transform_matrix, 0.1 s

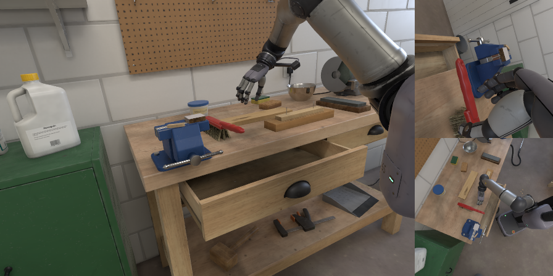R 419 -337 1023, 26 -6 -96, 43 90 6, 51, tips 13 8 104, 18 71 105, 3 71 105, -10 71 102. Camera 265 422 1176, 37 -87 -34, -93 -36 -10
matrix: -0.862 0.435 0.262 0.419 0.435 0.898 -0.060 -0.337 -0.261 0.062 -0.963 1.023; gripper: 0.051; thumb: 0.013 0.008 0.104; index: 0.018 0.071 0.105; middle: 0.003 0.071 0.105; ring: -0.010 0.071 0.102

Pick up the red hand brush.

matrix: -0.786 0.522 0.332 0.437 0.567 0.822 0.048 -0.315 -0.248 0.226 -0.942 1.004; gripper: 0.050; index: 0.018 0.070 0.105
